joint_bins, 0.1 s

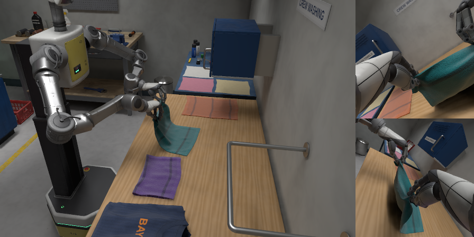R joints 34 56 -51 122 50 -37 12, 581 -119 986, 18 26 -95, 51 80 31, 0, tips 18 48 133, 32 58 135, 6 63 137, -11 52 132. L joints 43 44 -86 121 -29 -83 103, 579 89 986, 58 -7 -81, -81 3 -58, 0, tips 17 -41 135, 26 -54 136, 4 -53 135, -12 -51 132. Torso joints 825. Base. Camera 877 -1391 1749, -12 85 -51, 99 14 1

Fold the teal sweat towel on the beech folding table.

123 127 128 130 122 127 130 0 128 128 128 128 128 128 128 128 128 128 128 128 124 128 126 127 123 127 129 0 128 128 128 128 128 128 128 128 128 128 128 128 128 128 128 128
